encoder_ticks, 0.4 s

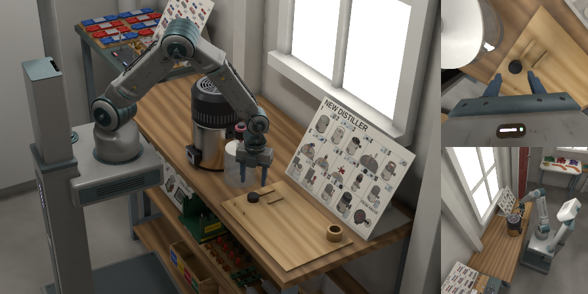R joints 56 36 23 116 -26 34 -62, 417 -278 85, -1 0 -100, 72 -69 -1, 56. Torso joints 525. Base. Camera -460 -1819 1363, 37 75 -55, 90 -44 0
2690,2457,2312,3363,1757,2432,1344,56,525,0,0,2048

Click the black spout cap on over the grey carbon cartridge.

2675,2485,2289,3364,1740,2396,1364,56,525,0,0,2048
